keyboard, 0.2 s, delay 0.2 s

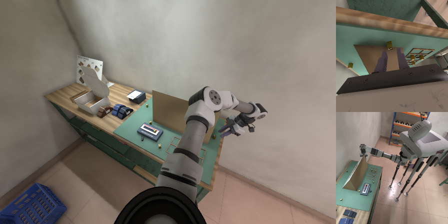R 332 579 427, -51 86 3, -6 1 -100, 27. Base. Head -9 43. Camera 1479, 0 68 73, 100 0 0

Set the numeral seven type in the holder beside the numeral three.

> a8 f14 w1
